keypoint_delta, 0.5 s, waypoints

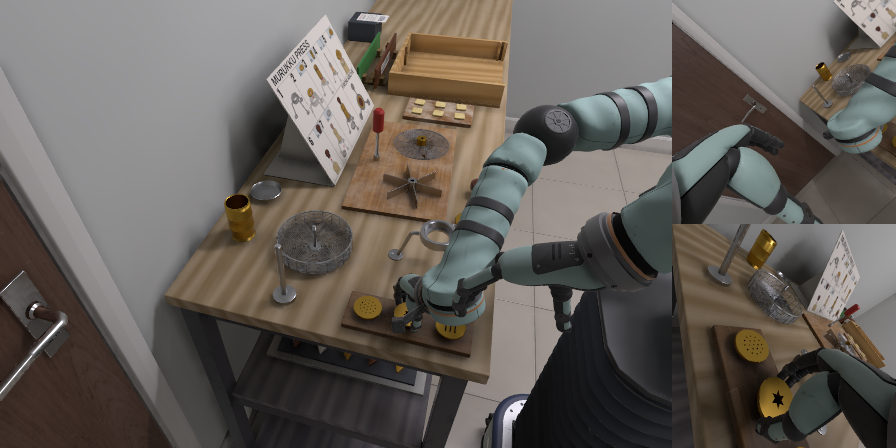R 118 676 495, 0 100 1, -23 -1 97, 46, tips 13 10 104, 20 69 105, 6 70 105. L 175 390 285, 0 100 0, 96 0 -29, 81, tips 13 10 103, 18 -89 104, 3 -90 105. Base. Camera 709, -1 68 73, 100 2 0

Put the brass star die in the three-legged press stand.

R500489501496501513503501485t500510499i500496500m500495499 L500500500501500501501500501 B500500500
